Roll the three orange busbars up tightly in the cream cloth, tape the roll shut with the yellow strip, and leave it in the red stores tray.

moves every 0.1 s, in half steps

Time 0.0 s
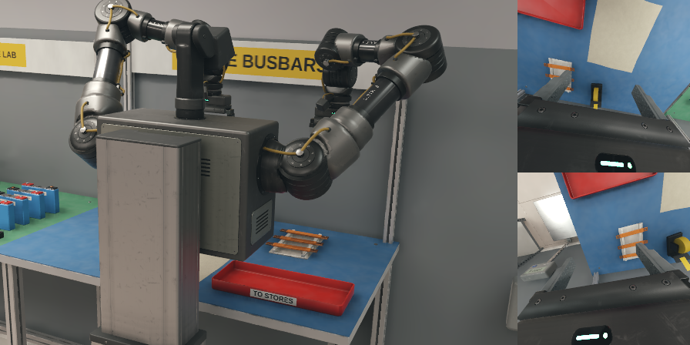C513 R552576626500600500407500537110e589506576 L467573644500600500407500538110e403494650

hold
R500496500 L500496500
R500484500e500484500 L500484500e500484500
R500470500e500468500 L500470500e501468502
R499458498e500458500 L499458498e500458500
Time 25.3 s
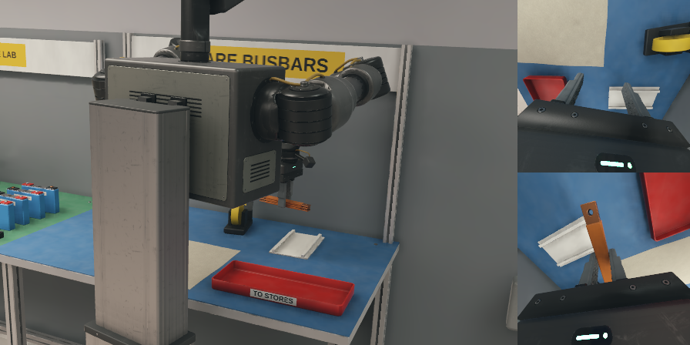C513 R522617642500600500444500417020e566524609 L486617656500600500556500583070e443519688

B500500490
B500500492
B500500493
B500500495
B500500497
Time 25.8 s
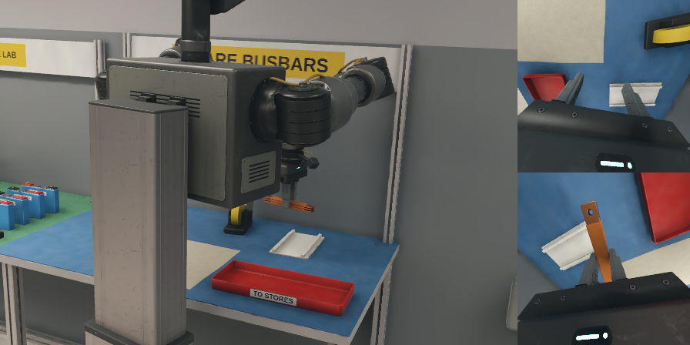C513 R525617640500600500441500419020e568524605 L490617655500600500559500581070e447519688

hold
B500500499
B500500497
B500500495
B500500494
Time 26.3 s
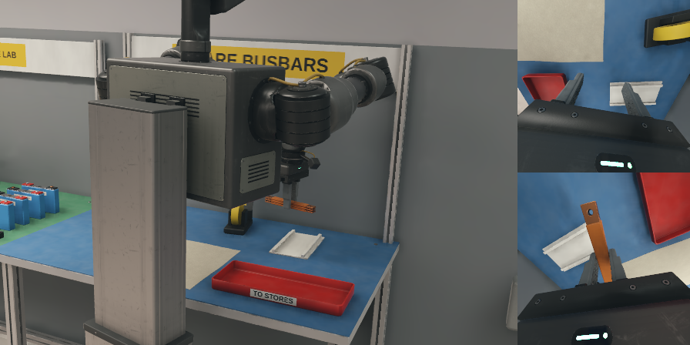C513 R526617639500600500441500420020e569524604 L491617655500600500560500580070e448519688

B500500492
B500500490
B500500489
B500500488
B500500486
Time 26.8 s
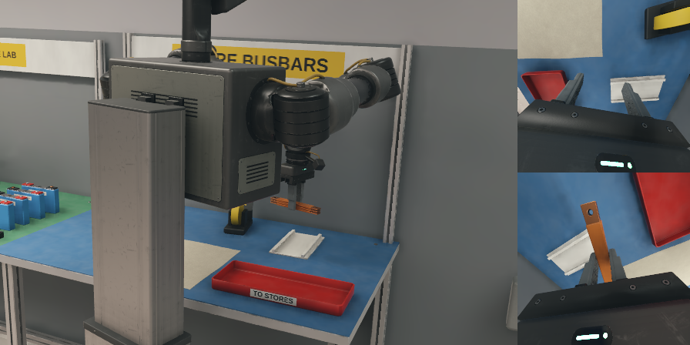C513 R529617637500600500438500422020e571524600 L494617654500600500562500578070e454519688

B500500485
B500500484
B500500484
B500500483
B500500483
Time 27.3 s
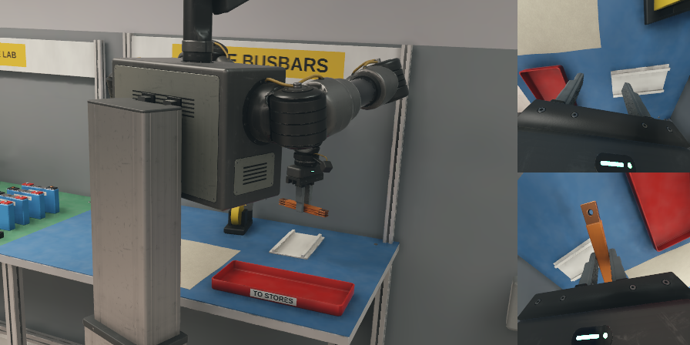C513 R535617632500600500433500426020e574524593 L502617651500600500568500574070e462519688

B500500483
B500500483
B500500483
B500500484
B500500485
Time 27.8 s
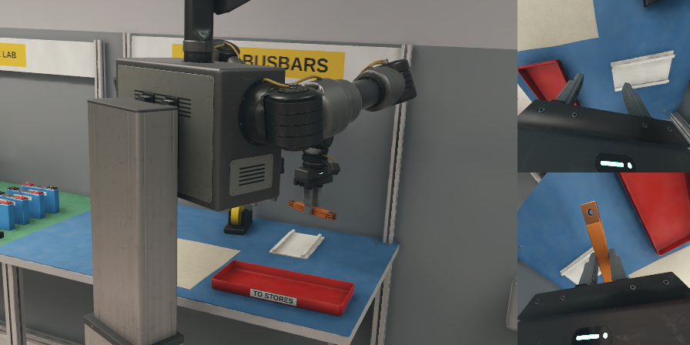C513 R540617627500600500428500431020e577524586 L508617648500600500572500569070e471519688

B500500485
B500500486
B500500488
B500500490
B500500491
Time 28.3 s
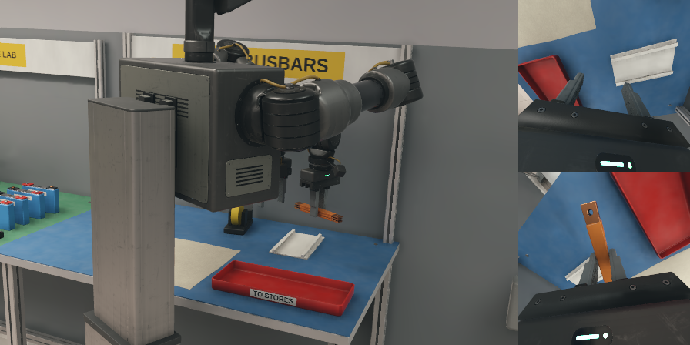C513 R544617623500600500425500434020e578524580 L513617646500600500575500566070e478519687

B500500493
B500500495
B500500496
hold
hold
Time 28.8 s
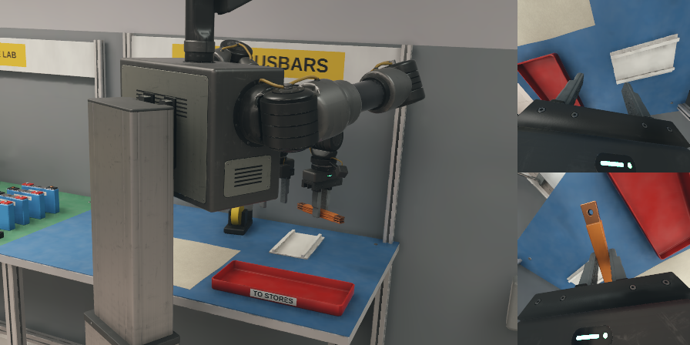C513 R545617622500600500424500435020e579524577 L514617645500600500576500565070e481519687

B500500498
B500500496
B500500494
B500500493
B500500491
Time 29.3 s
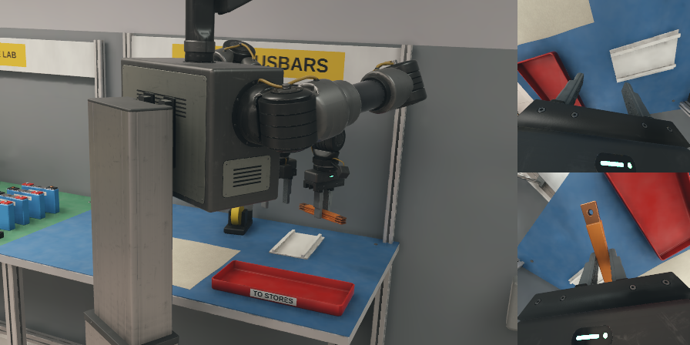C513 R546617620500600500423500437020e579524576 L516617644500600500578500563070e483519686

B500500489
B500500487
B500500486
B500500485
B500500485
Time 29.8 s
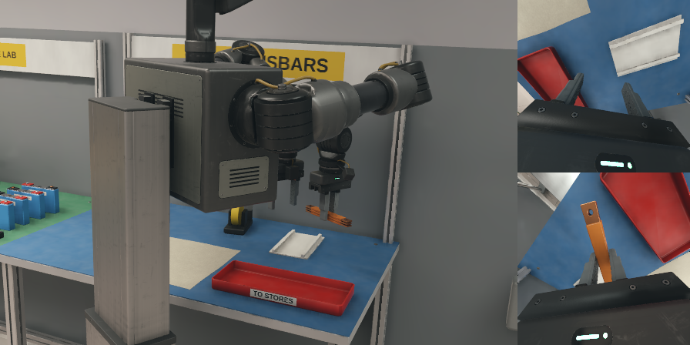C513 R550617615500600500419500441020e581524570 L521617641500600500581500559070e490519685

B500500484
B500500483
B500500482
B500500483
B500500483
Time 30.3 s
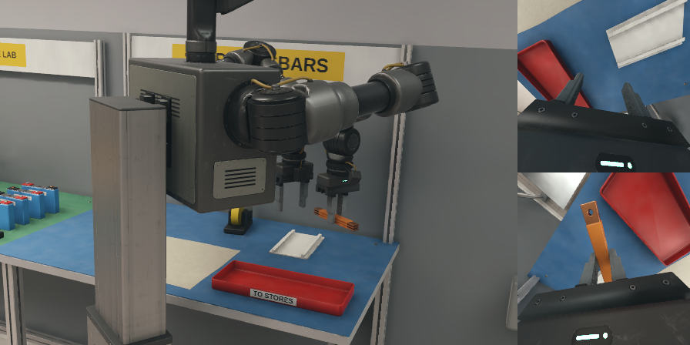C513 R554617609500600500416500446020e582524562 L527617636500600500584500554070e499519683

B500500483
B500500483
B500500485
B500500486
B500500487
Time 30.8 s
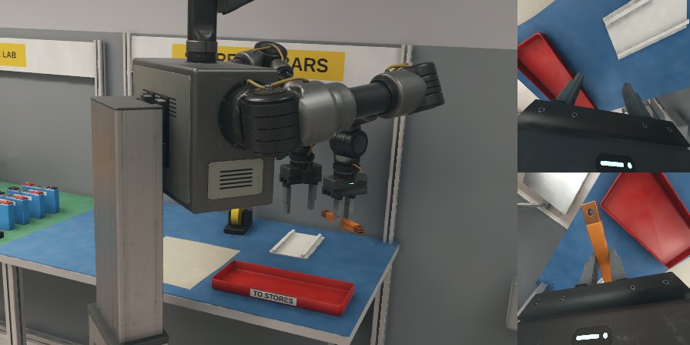C513 R557617604500600500413500451020e582524554 L532617632500600500587500549070e507519680

B500500488
B500500489
B500500490
B500500492
B500500495
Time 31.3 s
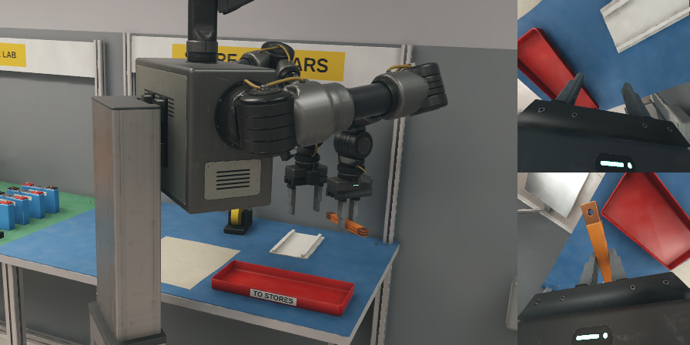C513 R560617600500600500411500455020e582524549 L535617629500600500589500545070e512519678

B500500497
B500500498
B500500495
B500500487
B500500482
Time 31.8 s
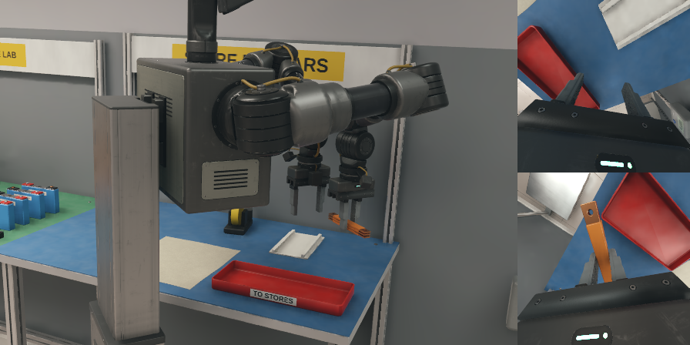C513 R561617597500600500410500457020e582524546 L537617627501600500590500543070e515519677

B500500487
hold
B498500500
B496500501
B495500501
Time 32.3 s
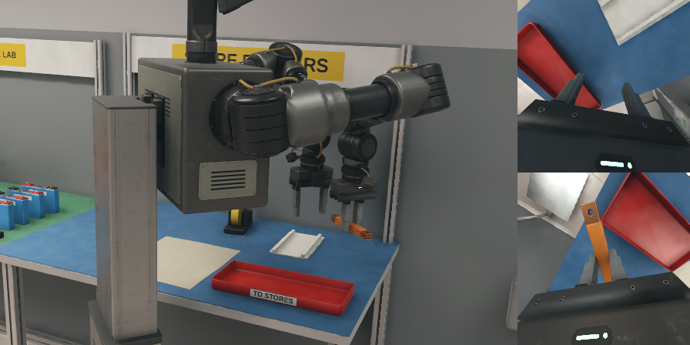C513 R561617595500600500409500459020e582524543 L538617626500600500591500541070e517519675

B494500501
B492500500
B491500500
B491500500
B491500500
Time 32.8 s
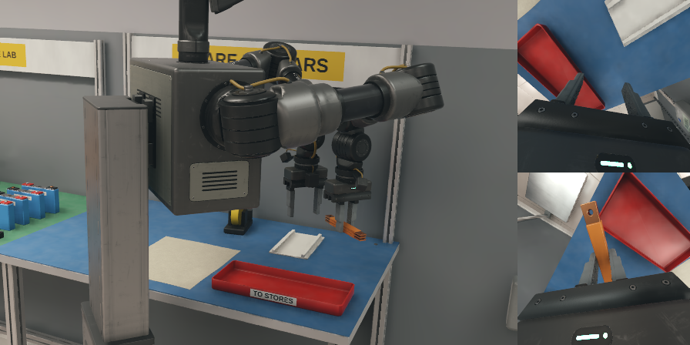C513 R557617593500600500409500458020e578524541 L534617624500600500591500541070e513519673

B490500500
B490500500
B490500500
B491500500
B491500500
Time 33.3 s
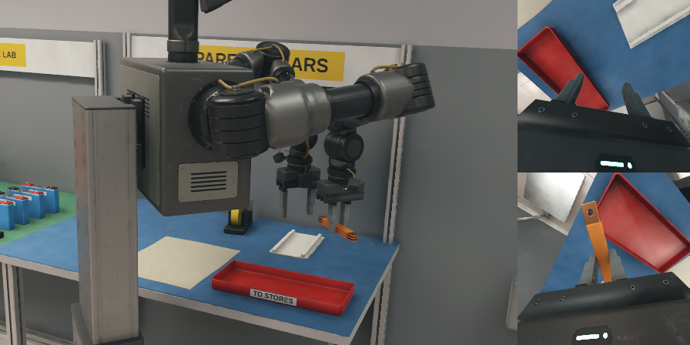C513 R552617591500600500409500458020e573524539 L529617621500600500591500541070e509519671

B492500500
B494500500
B496500500
hold
B499500500
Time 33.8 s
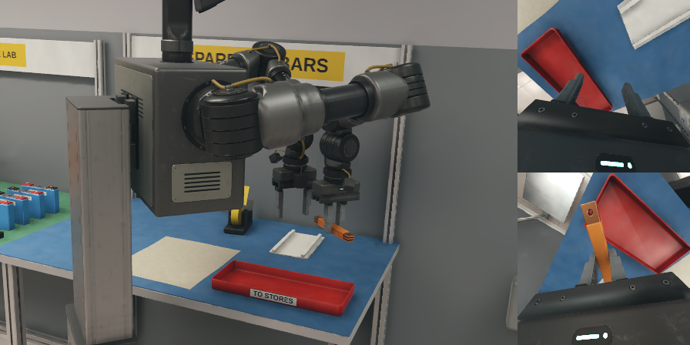C513 R550617590500600500409500458020e570524538 L526617620501600500591500541070e506519670

hold
B498500500
B496500500
B494500500
B493500500
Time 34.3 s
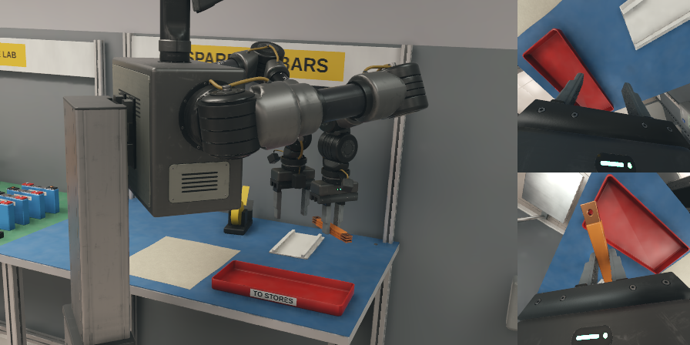C513 R548617589500600500409500458020e569524537 L525617620500600500591500541070e504519669

B492500500
B492500500
B491500500
B490500500
B490500500
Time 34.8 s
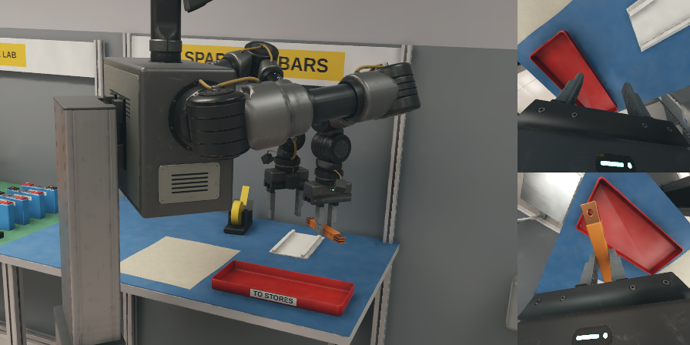C513 R543617587500600500409500458020e564524535 L520617618500600500591500541070e500519667

B490500500
B490500500
B491500500
B492500500
B493500500
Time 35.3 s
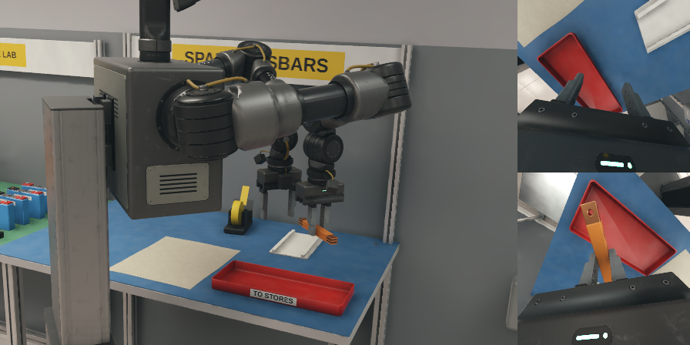C513 R539617585500600500409500458020e560524533 L516617615500600500591500541070e495519665

B494500500
B496500500
B497500500
L500500500
hold
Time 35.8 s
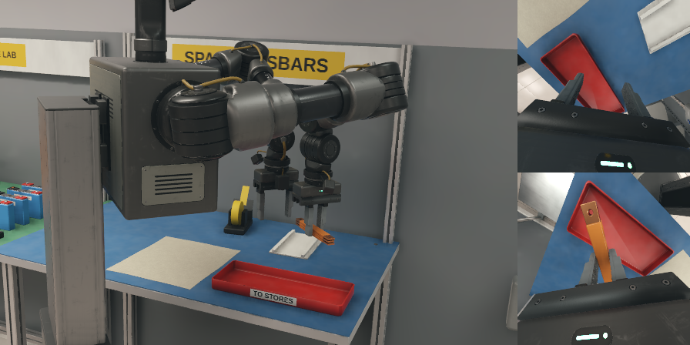C513 R537617584500600500409500458020e558524532 L514617615500600500591500541070e493519664

B498500500
B496500500
B494500500
B493500500
B492500500
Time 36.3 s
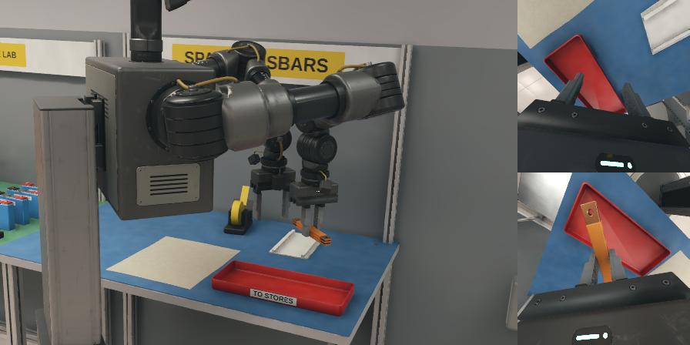C513 R535617583500600500409500458020e556524531 L512617614500600500591500541070e491519663

B491500500
B491500500
B490500500
B490500500
B490500500
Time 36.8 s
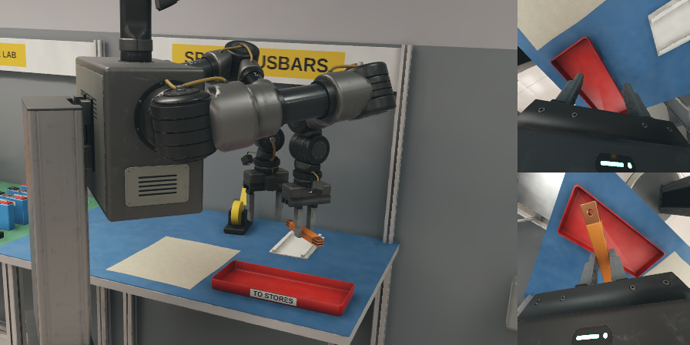C513 R530617581500600500409500458020e551524529 L507617611500600500591500541070e487519661

B491500500
B491500500
B492500500
B493500500
B495500500
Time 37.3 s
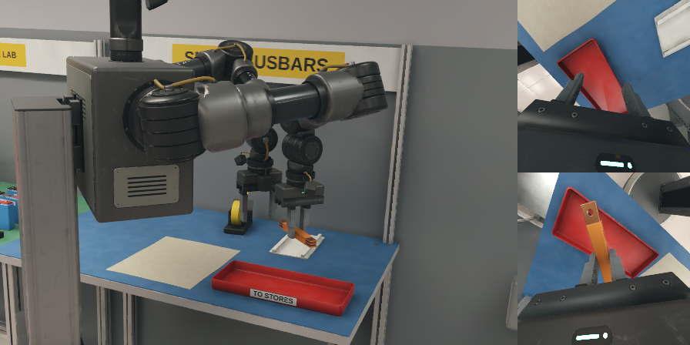C513 R526617579500600500409500458020e547524527 L503617610500600500591500541070e482519659

B496500500
hold
hold
B499500500
B497500500
